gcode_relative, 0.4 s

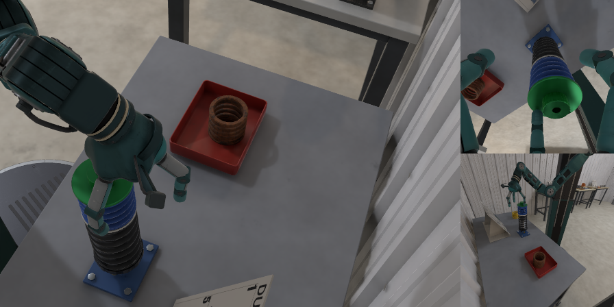R 63 -474 325, 0 1 -100, -72 69 0, 116, tips 0 -66 153, 57 33 152, -58 34 152. Base. Camera -132 -818 986, 43 38 -82, 73 -67 7

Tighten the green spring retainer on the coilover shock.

G91 G1 X-12.6 Y36.0 Z9.0 A0.0 B0.0 C0.0 S115.4
M100 (middle) 1.3 -1.1 -0.1
